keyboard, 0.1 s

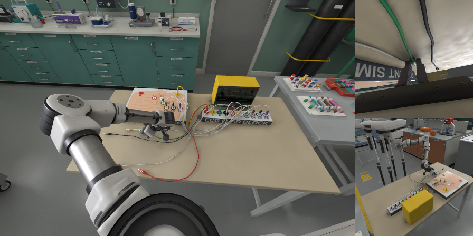R -187 633 486, -64 72 28, -37 3 -93, 11. Base. Camera 1469, 0 74 68, 100 0 0

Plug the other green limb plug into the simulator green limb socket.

> r5 x11
